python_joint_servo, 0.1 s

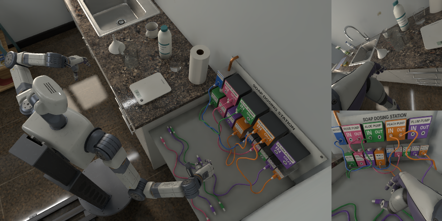R joints -11 23 81 108 65 -91 10, 282 -620 88, 54 40 -74, 66 -75 7, 17, tips 15 25 124, 15 70 126, 6 43 74, -10 40 66, -21 39 59. L joints 93 60 -60 140 80 -103 75, 402 199 272, 0 0 -100, -100 0 0, 96, tips 15 12 123, 21 -106 124, 4 -106 125, -13 -107 122, -28 -104 102. Torso joints 632. Base. Camera -152 -688 1375, 42 26 -87, 47 -88 -4
right.servo_j([-0.194, 0.408, 1.411, 1.887, 1.140, -1.585, 0.166])
right.gripper.move(0.017)
right.move_thumb(0.015, 0.025, 0.124)
right.move_index(0.015, 0.070, 0.126)
right.move_middle(0.006, 0.043, 0.074)
right.move_ring(-0.010, 0.040, 0.066)
right.move_little(-0.021, 0.039, 0.059)
left.servo_j([1.626, 1.043, -1.041, 2.441, 1.389, -1.790, 1.302])
left.gripper.move(0.096)
left.move_thumb(0.015, 0.012, 0.123)
left.move_index(0.021, -0.106, 0.124)
left.move_middle(0.004, -0.106, 0.125)
left.move_ring(-0.013, -0.107, 0.122)
left.move_little(-0.028, -0.104, 0.102)
torso.move(0.632)
base.move(0.000, 0.000, 0.000)

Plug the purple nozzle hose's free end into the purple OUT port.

right.servo_j([-0.210, 0.467, 1.348, 1.776, 1.257, -1.675, 0.065])
right.move_index(0.016, 0.070, 0.126)
